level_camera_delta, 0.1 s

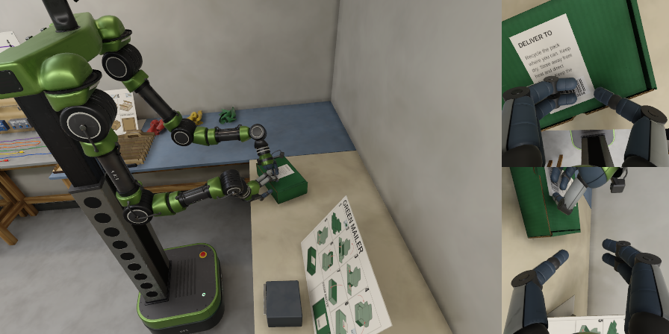R 9 827 874, 75 33 58, 31 -94 13, 49, tips 0 -34 145, 12 33 147, -12 33 146. L 31 916 1019, 31 95 -2, -6 0 -100, 22, tips 0 20 130, 12 -19 131, -12 -18 130. Base. Camera 992, -6 63 77, 100 10 0

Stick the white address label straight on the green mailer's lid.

R500500500500500500501t500500500i500500500m500500500 L497498500500500501502t500500500i500501500m500496504 B500500500
